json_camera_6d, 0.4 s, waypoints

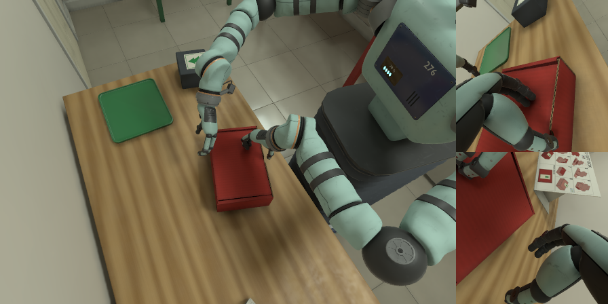R -76 -30 742, -42 54 72, 25 84 -49, 60, tips 12 3 105, 18 76 106, 3 76 105. L 91 -5 775, 3 53 85, 81 48 -33, 56, tips 13 -5 105, 18 -74 105, 3 -73 105. Base. Camera 759, 5 -48 -87
{"right": {"position": [-0.076, -0.030, 0.742], "rotation": [0.871, 0.028, 0.490, 0.246, 0.839, -0.485], "gripper": 0.060, "thumb": [0.012, 0.003, 0.105], "index": [0.018, 0.076, 0.106], "middle": [0.003, 0.076, 0.105]}, "left": {"position": [0.091, -0.005, 0.775], "rotation": [0.581, -0.697, 0.421, 0.814, 0.480, -0.327], "gripper": 0.056, "thumb": [0.013, -0.005, 0.105], "index": [0.018, -0.074, 0.105], "middle": [0.003, -0.073, 0.105]}, "base": [0.000, 0.000, 0.000]}

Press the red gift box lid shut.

{"right": {"position": [-0.074, -0.046, 0.729], "rotation": [0.856, 0.018, 0.517, 0.263, 0.846, -0.464], "gripper": 0.042, "thumb": [0.012, 0.014, 0.105], "index": [0.018, 0.065, 0.106], "middle": [0.003, 0.065, 0.105]}, "left": {"position": [0.092, -0.011, 0.759], "rotation": [0.584, -0.698, 0.415, 0.811, 0.479, -0.335], "gripper": 0.037, "thumb": [0.013, -0.015, 0.105], "index": [0.018, -0.062, 0.105], "middle": [0.003, -0.062, 0.106]}, "base": [0.000, 0.000, 0.000]}
